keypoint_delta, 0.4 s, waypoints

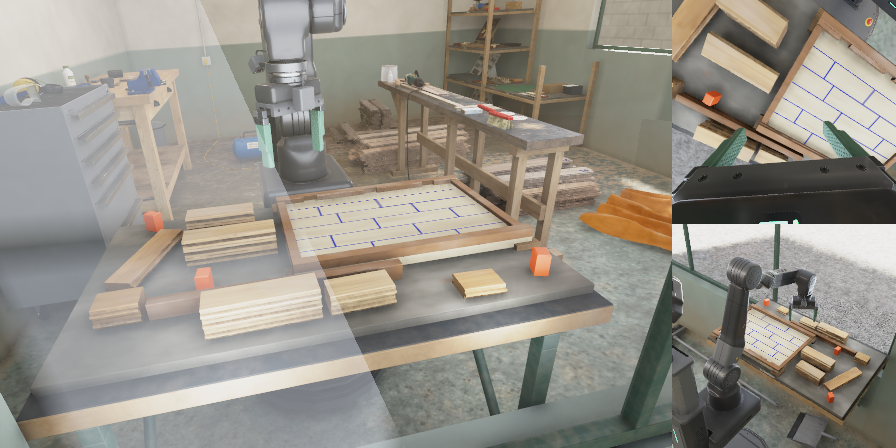R -85 214 748, -1 100 0, 67 0 74, 110. Base. Camera 1226, -2 43 90, 100 5 0

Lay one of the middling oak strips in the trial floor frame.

R453527525542500517462500481 B500500500
